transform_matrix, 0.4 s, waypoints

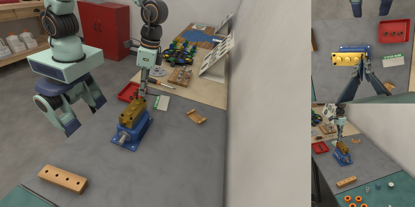R 449 -54 177, -6 -7 -100, -23 97 -6, 3. Base. Camera 651 -516 541, -22 73 -64, 92 37 10
matrix: -0.970 -0.235 -0.058 0.449 -0.231 0.970 -0.072 -0.054 0.073 -0.057 -0.996 0.177; gripper: 0.003
base: 0.000 0.000 0.000

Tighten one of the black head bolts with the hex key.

matrix: -0.988 0.128 -0.088 0.449 0.132 0.990 -0.046 -0.063 0.081 -0.057 -0.995 0.175; gripper: 0.000
